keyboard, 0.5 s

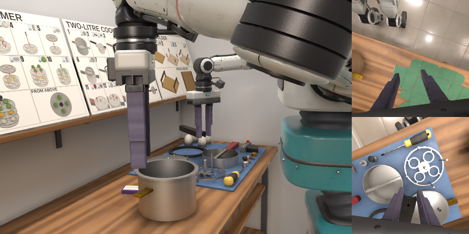R 101 260 1162, -1 100 1, -85 0 -53, 33. L -61 142 491, 0 100 0, 0 0 -100, 55. Base. Camera 412, 0 16 99, 100 3 0

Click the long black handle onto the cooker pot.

R> a46 r15 s133 q35 x33
